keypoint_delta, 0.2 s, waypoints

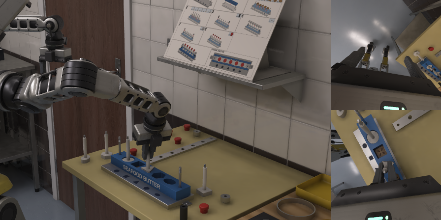R -55 660 1497, -17 92 35, 91 0 42, 11. L -405 509 1856, 0 100 0, 91 0 -42, 110. Base. Camera 757, 0 32 95, 100 0 0

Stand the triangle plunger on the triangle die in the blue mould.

R500502500510500505490499495 L500500500
